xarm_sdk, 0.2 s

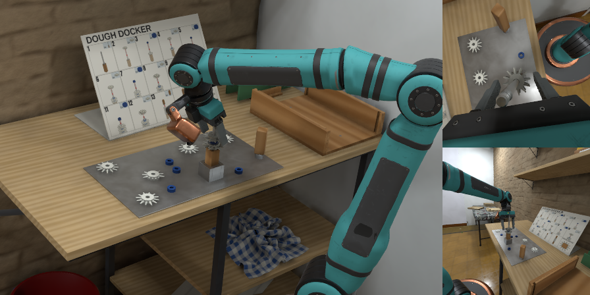R 417 119 951, 0 -41 -91, -100 -1 0, 70. Camera -871 1191 1820, 67 -57 -48, -61 -79 8
arm.set_servo_cartesian([416.8, 119.1, 950.7, 179.8, -24.2, -89.6])
arm.set_gripper_position(539)

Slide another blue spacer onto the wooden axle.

arm.set_servo_cartesian([417.6, 125.0, 967.4, 179.7, -24.2, -90.3])
